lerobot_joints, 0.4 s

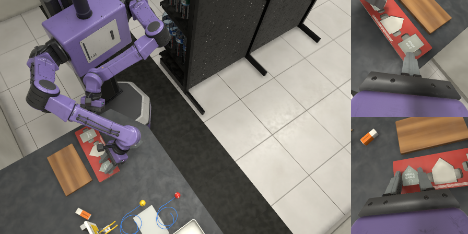R joints 121 25 36 82 64 112 105, 549 -348 30, -14 -64 -75, -98 21 0, 43. L joints 104 -11 76 101 -110 -59 -88, 350 -273 30, 39 -60 -70, -84 -55 0, 0. Torso joints 650. Camera 969 -377 1153, -30 32 -90, 70 71 2
{"right_j1.pos": 121.3, "right_j2.pos": 25.3, "right_j3.pos": 35.6, "right_j4.pos": 81.9, "right_j5.pos": 64.2, "right_j6.pos": 112.0, "right_j7.pos": 104.8, "right_grip.pos": 46, "left_j1.pos": 103.9, "left_j2.pos": -11.0, "left_j3.pos": 76.3, "left_j4.pos": 100.8, "left_j5.pos": -110.1, "left_j6.pos": -58.7, "left_j7.pos": -88.4, "left_grip.pos": 0, "t1.pos": 650.0}

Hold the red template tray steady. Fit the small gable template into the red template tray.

{"right_j1.pos": 120.2, "right_j2.pos": 22.8, "right_j3.pos": 34.5, "right_j4.pos": 80.5, "right_j5.pos": 63.3, "right_j6.pos": 113.2, "right_j7.pos": 104.8, "right_grip.pos": 35, "left_j1.pos": 103.6, "left_j2.pos": -11.3, "left_j3.pos": 76.0, "left_j4.pos": 100.3, "left_j5.pos": -109.8, "left_j6.pos": -58.5, "left_j7.pos": -88.9, "left_grip.pos": 0, "t1.pos": 649.6}
